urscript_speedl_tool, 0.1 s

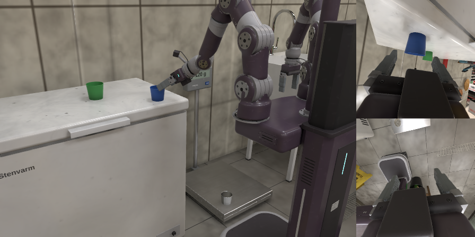R 564 420 1515, 0 100 -1, 82 1 58, 94. L -52 355 1331, -72 57 40, -48 0 -88, 94. Camera 1284, 0 36 93, 100 0 0

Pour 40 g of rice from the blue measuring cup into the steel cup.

speedl(in_tool([-0.004, 0.001, -0.001, 0.00, 0.00, 0.00]), a=5) # right
rq_move(0) # right
speedl(in_tool([-0.003, -0.004, -0.115, 0.00, 0.00, 0.00]), a=5) # left
rq_move(0) # left
